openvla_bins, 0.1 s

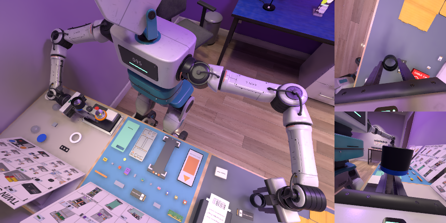R -359 25 831, 89 43 -14, -45 77 -45, 20. L 379 364 675, -2 50 87, 7 87 -50, 53. Base. Camera 826, 2 -49 -87

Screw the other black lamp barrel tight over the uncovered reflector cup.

128 128 128 128 128 128 29 116 117 122 128 125 124 87 128 128 128
